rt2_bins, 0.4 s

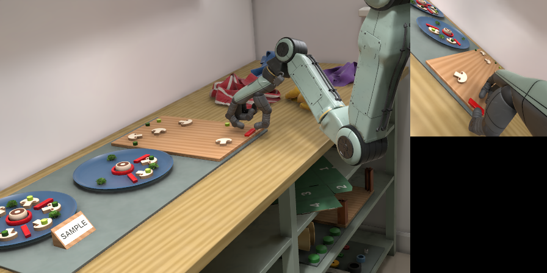R 543 -164 33, 3 1 -100, 98 19 3, 15, tips 22 33 129, 23 80 130, 8 52 89, -14 48 79. Base. Camera -275 1278 627, 53 -78 -34, -84 -53 -10

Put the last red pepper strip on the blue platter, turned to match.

0 128 128 125 128 128 128 224 128 128 128 128 128 128 128 128 128 128 128 128 128 128 128
